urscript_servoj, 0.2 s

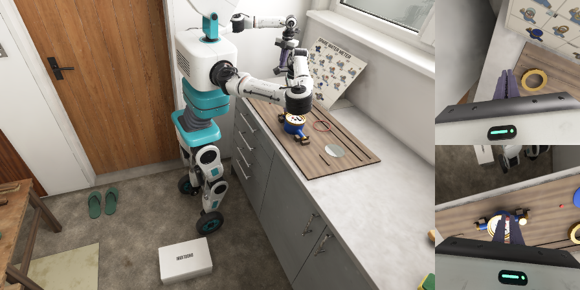R joints 115 71 -102 127 -76 94 -94, 344 -291 1041, 0 1 -100, 51 86 1, 11. L joints 100 8 -96 43 -80 94 -122, 610 107 1039, 0 0 -100, 38 -93 0, 3. Torso joints 400. Base. Camera -406 -1061 1719, 33 66 -67, 90 -43 2
servoj([2.0095, 1.2437, -1.7796, 2.2211, -1.3348, 1.6441, -1.6378]) # right
rq_move(233) # right
servoj([1.7380, 0.1357, -1.6697, 0.7552, -1.4026, 1.6448, -2.1360]) # left
rq_move(249) # left
set_torso([0.400])
set_base([0.000, 0.000, 0.0000])

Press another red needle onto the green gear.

servoj([1.9921, 1.2723, -1.7641, 2.1746, -1.3559, 1.6759, -2.1189]) # right
rq_move(239) # right
rq_move(242) # left
set_base([0.000, 0.000, -0.0001])
